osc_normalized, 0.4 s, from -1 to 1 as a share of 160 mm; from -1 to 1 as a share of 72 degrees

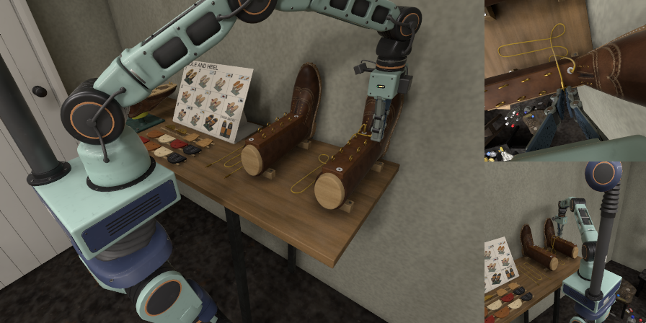R 594 -369 159, 6 -1 -100, 100 1 6, 6. Base. Camera -147 -558 534, 60 59 -54, 66 -75 -8

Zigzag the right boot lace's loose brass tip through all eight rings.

[0.000, -0.039, 0.009, 0.000, 0.000, 0.000, 1.00, 0.000, 0.000, 0.000]
